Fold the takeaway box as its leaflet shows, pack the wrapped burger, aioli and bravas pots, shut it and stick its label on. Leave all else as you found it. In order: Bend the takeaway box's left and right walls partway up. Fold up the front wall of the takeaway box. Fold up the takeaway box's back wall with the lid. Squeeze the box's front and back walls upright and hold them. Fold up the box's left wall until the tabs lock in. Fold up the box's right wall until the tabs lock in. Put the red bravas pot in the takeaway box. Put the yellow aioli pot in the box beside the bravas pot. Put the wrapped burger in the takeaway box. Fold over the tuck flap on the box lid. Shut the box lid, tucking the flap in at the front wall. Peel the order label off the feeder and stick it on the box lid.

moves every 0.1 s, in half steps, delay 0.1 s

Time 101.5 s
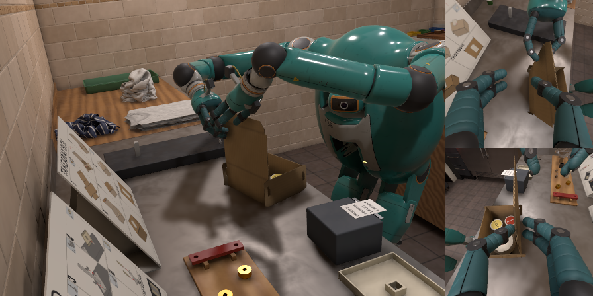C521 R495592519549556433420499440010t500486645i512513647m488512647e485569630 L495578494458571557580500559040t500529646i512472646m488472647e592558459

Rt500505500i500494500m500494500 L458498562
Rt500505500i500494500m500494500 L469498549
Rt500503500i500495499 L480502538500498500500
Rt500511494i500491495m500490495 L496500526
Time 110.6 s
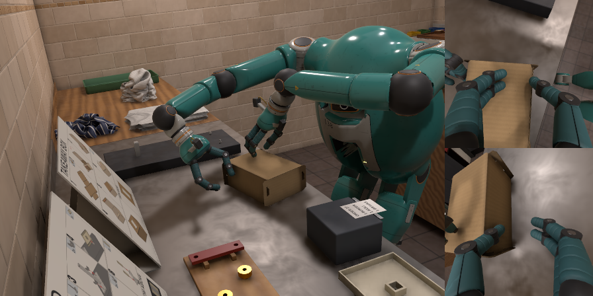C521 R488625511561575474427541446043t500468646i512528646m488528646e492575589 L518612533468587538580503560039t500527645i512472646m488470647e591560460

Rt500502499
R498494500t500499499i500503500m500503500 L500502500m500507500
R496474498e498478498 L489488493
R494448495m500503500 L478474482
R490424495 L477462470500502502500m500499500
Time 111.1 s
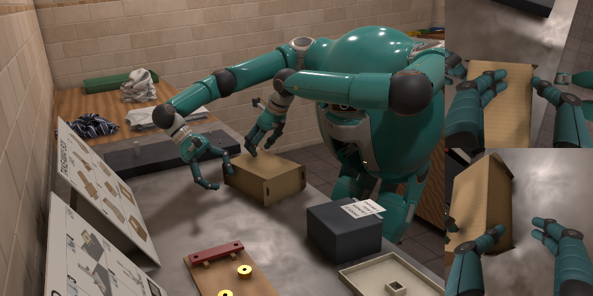C521 R488623511561575474427541446045t500468645i512530646m488529647e492573589 L517611532468587538580503560038t500528645i512472646m488475647e591560460

R492416495500500502500 L480462456500502504500m500496500
R502420498497500506500 L486460434495500506500
R514436503495498510500 L492462421493500509500e538478480
R529460513490498515500 L494464419493502509500e540478480
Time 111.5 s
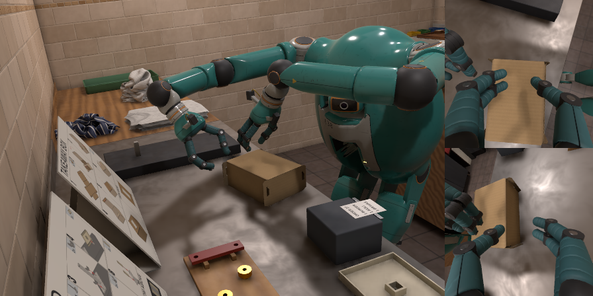C521 R487606510559576473426539445046t500467645i512531646m488531647e491564590 L512603522466587537580506560039t500528645i512472646m488473647e593557458

R544478520486498521500 L493464423493502509500
R554492527485500527500 L495466425493502509500
R561492530483500531500e483478589 L495466427495500510500
R571494533481498532500e488474583 L495468425495500508500
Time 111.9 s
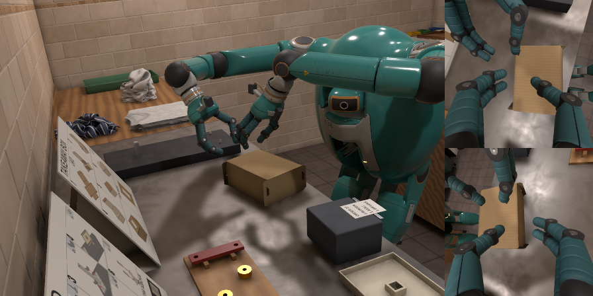C521 R495600514547582467421522442046t500467645i512531646m488531647e486561605 L511595505460586533580515558039t500528645i512472646m488472647e601553454

R579496536479496534500e495474576 L495468425493502507500
R587498539476496538500 L493468425493502507500
R591494531476496544500 L494466433493500507500
R601500520475496546500 L497478445495500506500
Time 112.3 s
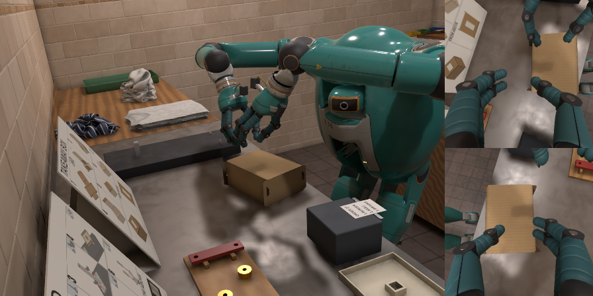C521 R510599521525585453420491440047t500467645i512531646m488531647e484555622 L510588489455584530579522557039t500528645i512472646m488472647e607551452

R603500498473496546500 L497486466498500504500
R603500474473496548500 L498494484
R598500445474498544500
R590498420474498540500
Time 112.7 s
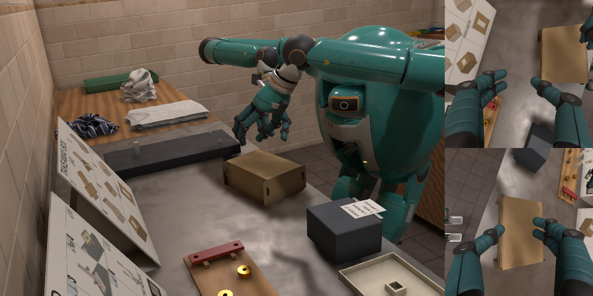C521 R531599521498578438432453443047t500467645i512531646m488531647e485551615 L510584481453584528579525556039t500528645i512472646m488472647e609551452

R581500405476498536500e552512336
R576502401479498534500e569506346
R572504400481498532500e584508361
R572504398481498532500e592510376
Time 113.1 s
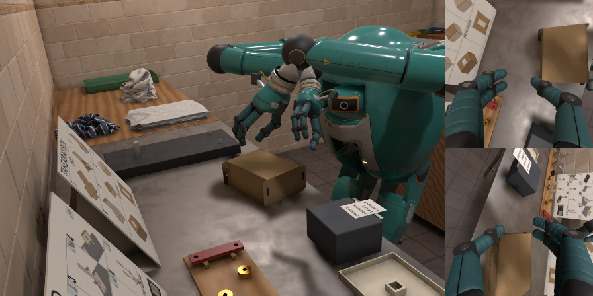C521 R549599502480563425449428453047t500467645i512531646m488531647e496554581 L509584481453584528579525556039t500528645i512472646m488472647e609551452

R572504396481498532500e601506389
R572506398481498532500e606508404
R570504402483498532500e608510418
R563504408483500531500e605510436
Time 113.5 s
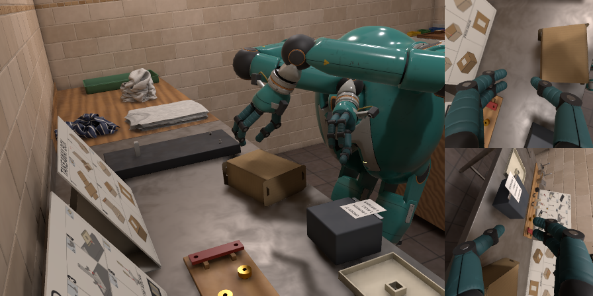C521 R565600480468546417469412464047t500467645i512531646m488531647e517555557 L509585481453584528579525556039t500528645i512472646m488472647e608551452

R552504421486498525500e591510453
R540502440488498519500e569510469
R522502462493500511500
R508502483497500506500
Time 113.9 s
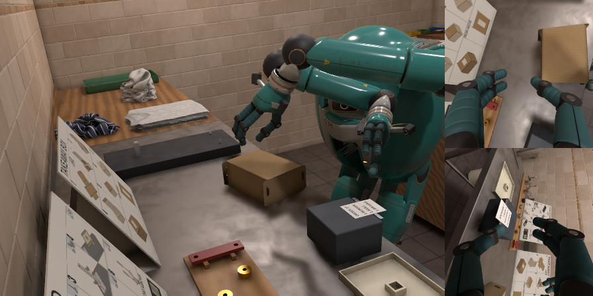C521 R577600464461529413486404474047t500467645i512531646m488531647e537557546 L510584481453584528579525556039t500528645i512472646m488472647e609551452

hold
hold
hold
R498500500
R498500500
